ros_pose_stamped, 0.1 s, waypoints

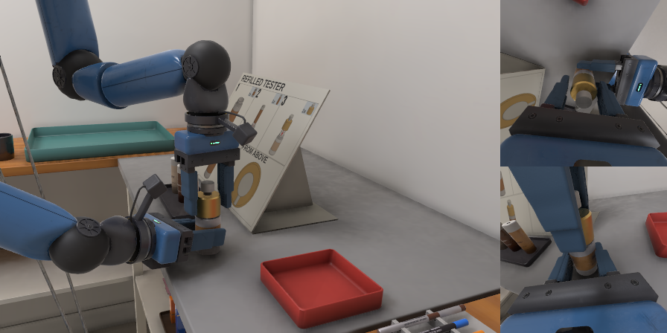R 446 59 34, 55 80 -23, 82 -57 0, 42. L 447 58 88, 0 0 -100, -70 -71 0, 54. Base. Camera 643 -581 351, -18 94 -29, 98 20 2
right_pose: {position: {x: 0.4457, y: 0.0587, z: 0.0341}, orientation: {x: -0.694, y: -0.363, z: -0.550, w: 0.291}}
right_gripper: {position: 0.0422}
left_pose: {position: {x: 0.4469, y: 0.0584, z: 0.0882}, orientation: {x: 0.925, y: -0.380, z: 0.002, w: 0.001}}
left_gripper: {position: 0.0538}
base: {forward: 0.0000, left: 0.0000, turn_left: 0.000}

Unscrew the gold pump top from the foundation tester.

right_pose: {position: {x: 0.4460, y: 0.0580, z: 0.0342}, orientation: {x: -0.692, y: -0.368, z: -0.546, w: 0.296}}
right_gripper: {position: 0.0325}
left_pose: {position: {x: 0.4466, y: 0.0582, z: 0.0883}, orientation: {x: 0.835, y: -0.550, z: 0.001, w: 0.001}}
base: {forward: -0.0001, left: 0.0001, turn_left: -0.001}
